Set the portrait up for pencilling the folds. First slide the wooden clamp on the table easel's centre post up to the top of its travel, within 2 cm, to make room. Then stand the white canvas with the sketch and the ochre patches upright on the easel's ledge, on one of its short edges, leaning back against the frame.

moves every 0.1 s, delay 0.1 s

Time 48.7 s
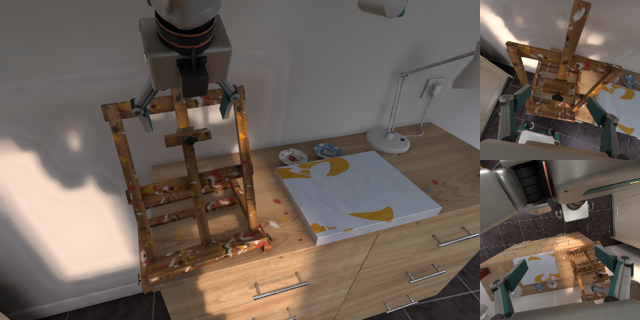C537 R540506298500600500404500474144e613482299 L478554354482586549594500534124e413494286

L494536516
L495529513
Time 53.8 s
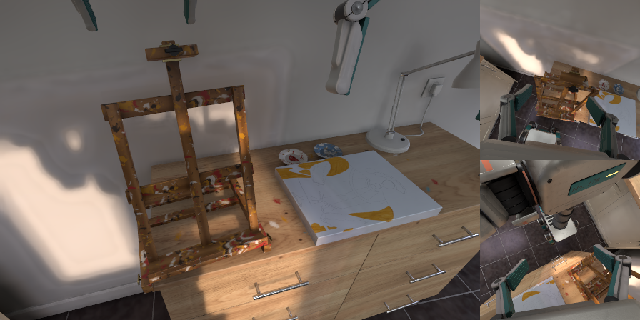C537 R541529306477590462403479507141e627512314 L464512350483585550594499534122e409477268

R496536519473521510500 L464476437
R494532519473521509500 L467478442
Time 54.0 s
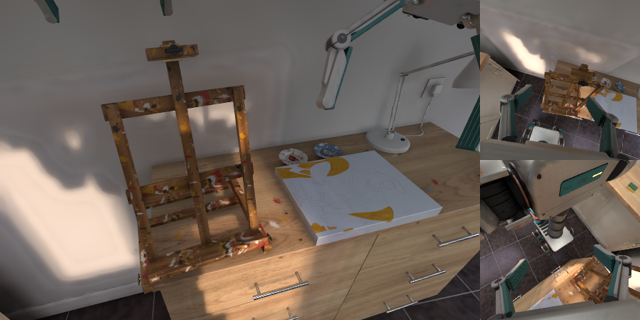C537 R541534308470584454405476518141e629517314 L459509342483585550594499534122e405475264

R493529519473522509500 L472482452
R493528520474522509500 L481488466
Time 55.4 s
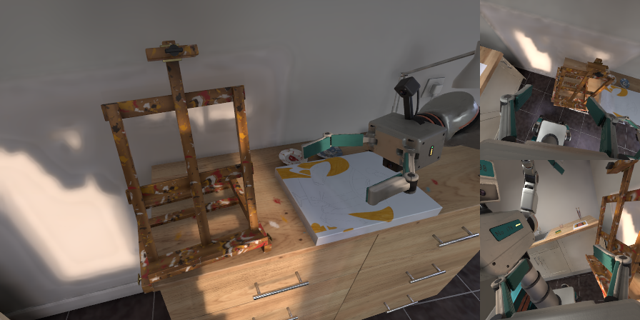C537 R538566331407511466469524592141e653548289 L450503326482586549594500534122e394471250

R516525516475524497500
R518525515475524496500 L500500500
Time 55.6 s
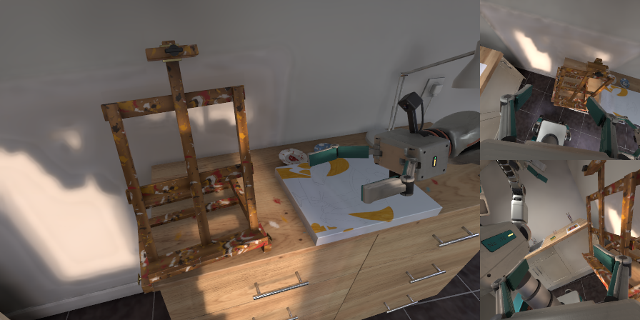C537 R541570333403508477482537591141e655548284 L450503326482586549594500534122e394471250

R521525515475524495500
R523525514475524494500
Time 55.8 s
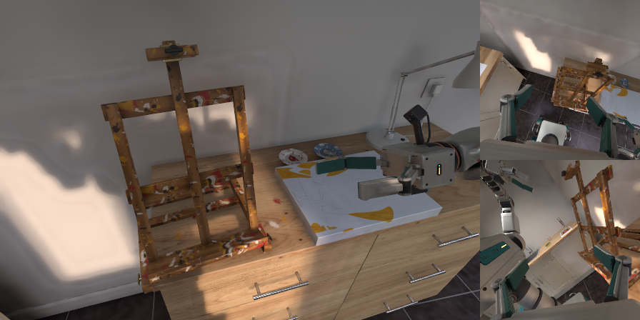C537 R543574335401508486492547588141e656548281 L450503326482586549594500534122e394471250

R524525514475524494500e511494460
R524525513475524493500e509495463
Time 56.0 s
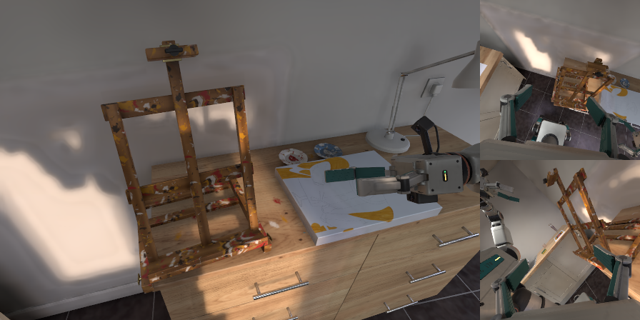C537 R548579338401511502508562578141e659546272 L450503326482586549594500534122e394471250

R524525513475524493500
R525524514475524493500
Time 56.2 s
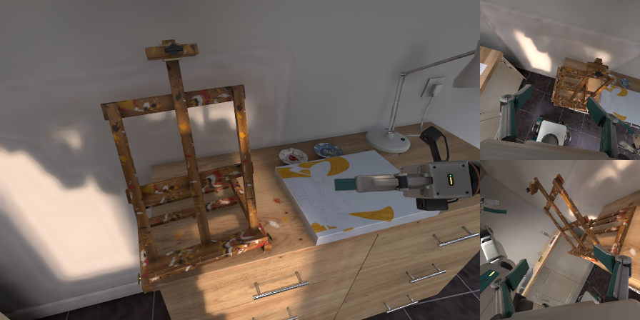C537 R551582340402514510518570569141e660546269 L450503326482586549594500534122e394471250

R525526514475525494500
R525526514475525494500
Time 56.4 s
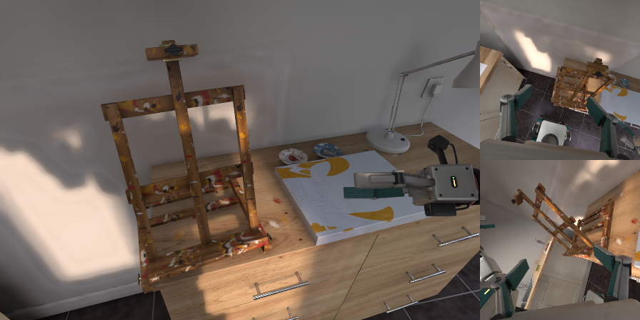C537 R556587343405522524531580551141e661544261 L450503326482585549594500534122e394471250

R524527514476526495500
R524528515477526496500
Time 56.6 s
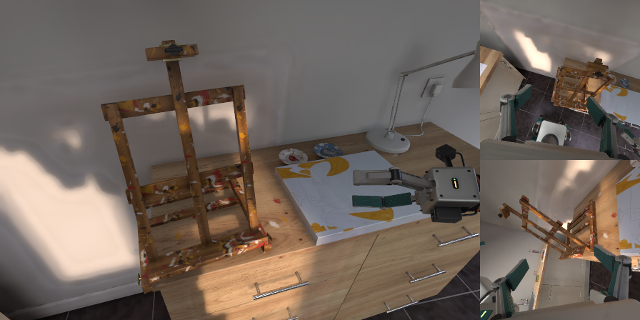C537 R560591345410529533540585535141e661541258 L450503326482585549594500534122e394471250

R524529515478527497500
R524531516480527497500
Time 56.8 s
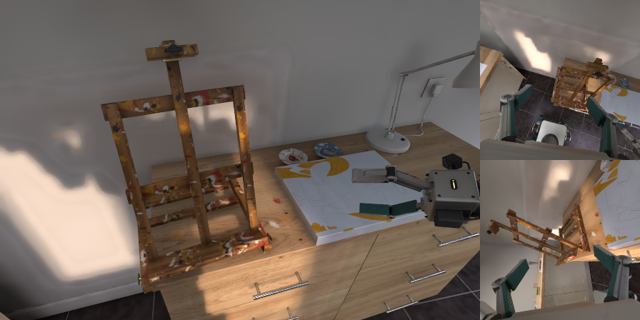C537 R563596347416535542545587517141e661539256 L450503326482585549594500534122e394471250

R523531516481528497500
R523533517482529498500
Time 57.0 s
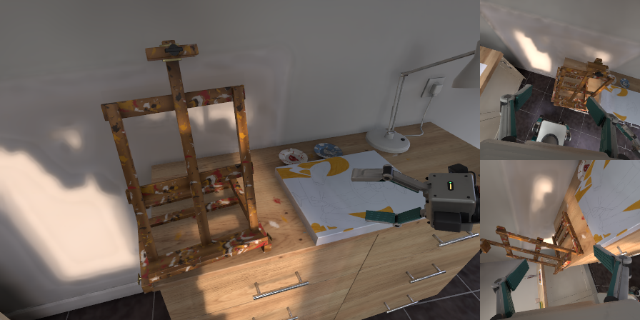C537 R566600349422540548548588504141e661537256 L450503326482585549594500534122e394471250

R522533518483530498500
R522534519484531499500
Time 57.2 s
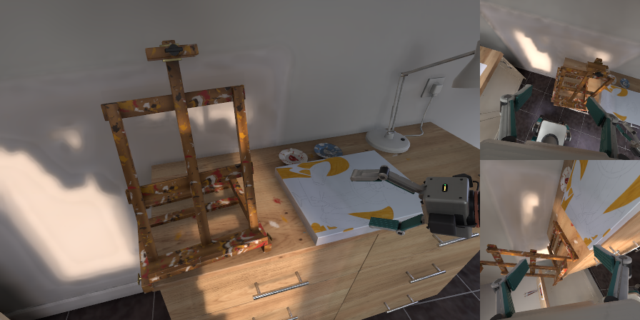C537 R570605352431546556548587487141e661534257 L450503326482585549594500534122e394471250

R522535519485532499500
R522537519486533499500
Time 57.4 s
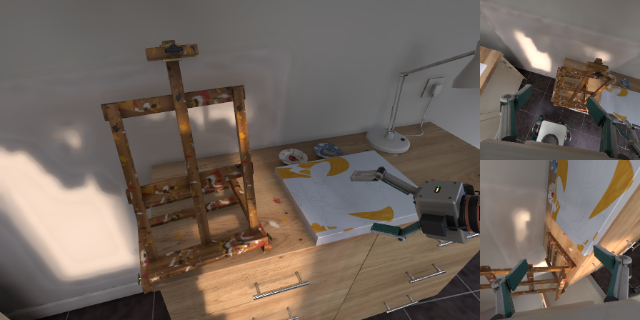C537 R574612356444553564543584468141e660532263 L450503326482585549594500534122e394471250

R523538519487533499500
R522539518487534499500
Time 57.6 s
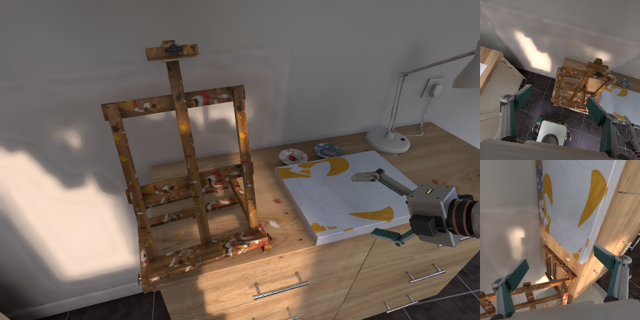C537 R578618360457558569536581454141e659535267 L450503326482585549594500534122e394471250

R522539518488534499500
R522539518488534499500
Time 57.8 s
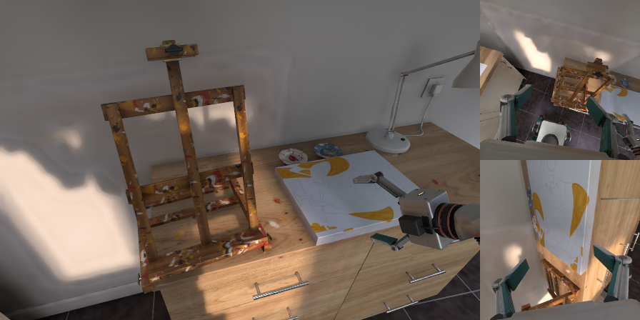C537 R582624363470563571526577442141e659540272 L450503326482585549594500534122e394471250

R522539519488534499500
R522538519487534499500
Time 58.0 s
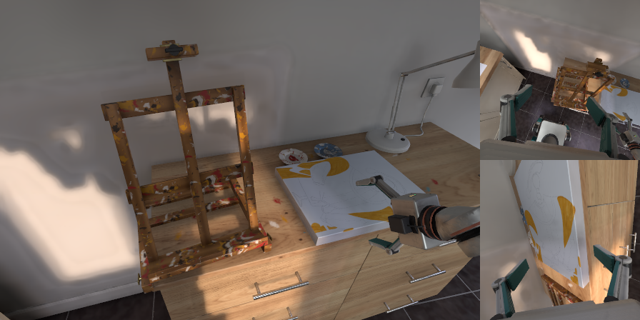C537 R585631366484568571514573433141e658546278 L450503326482585549594500534122e394471250

R521538519487534499500
R518534516489530499500
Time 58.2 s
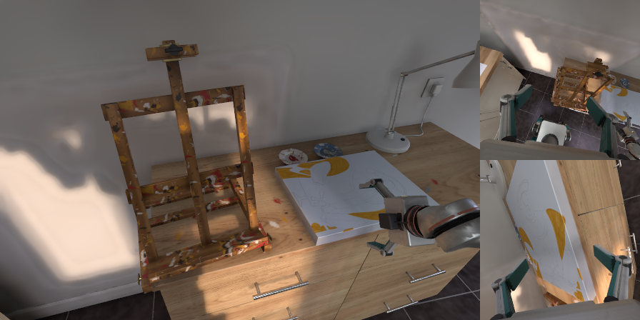C537 R589637369497573568501568427141e655553283 L450503326482585549594500534122e394471250

R514528513491525499500
R510519509494518499500
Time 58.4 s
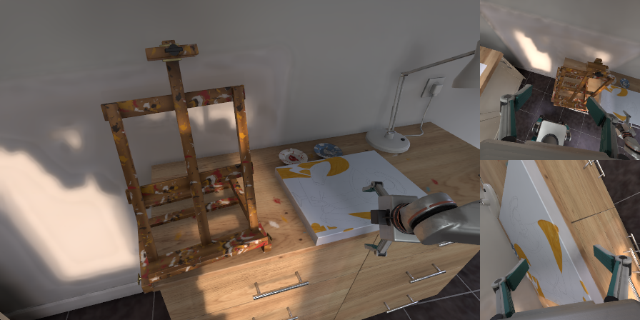C537 R592642371508577563489564424141e653559288 L450503326482585549594500534122e394471250

R506511506
R503505503498505500500
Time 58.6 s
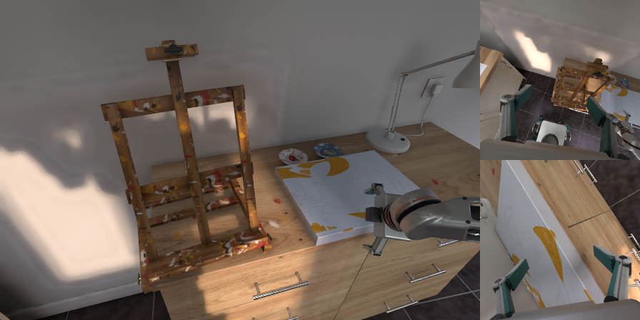C537 R593645372513579560483562423141e651562290 L450503326482585549594500534122e394471250

hold
hold
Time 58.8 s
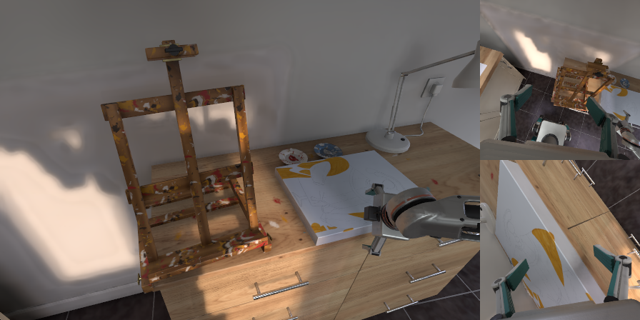C537 R593645372513579560482561423141e651563291 L450503326482585549594500534122e394471250

hold
R500507500
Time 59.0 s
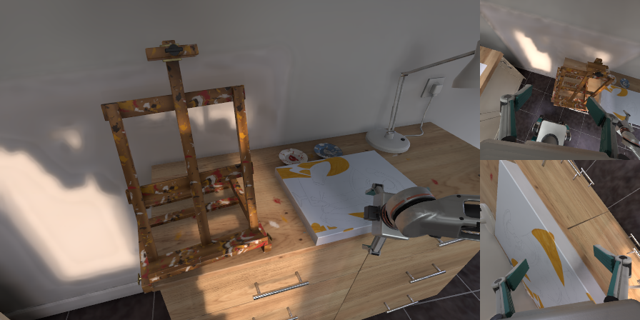C537 R593645372514579559482561423141e651563291 L450503326482585549594500534122e394471250

R500514499
R501524498
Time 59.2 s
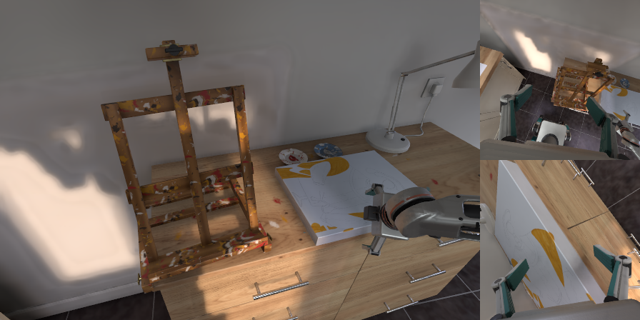C537 R593647372514579560482561423141e650564291 L450503326482585549594500534122e394471250

R502528496
R503523490
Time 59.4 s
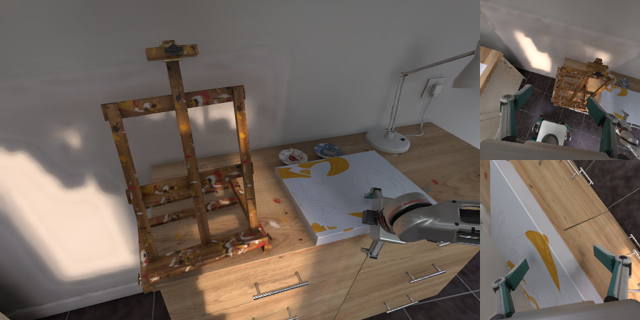C537 R594651372514579559482561423141e650565292 L450503326482585549594500534122e394471250

R505513483
R506509475
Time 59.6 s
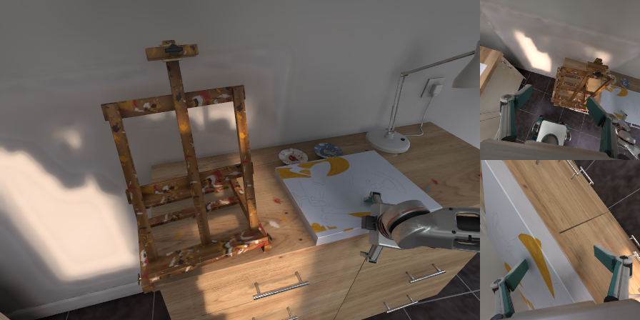C537 R594653371514578561483562424143e650566291 L450503326482585549594500534122e394471250

R507508472498501500497
R508507470
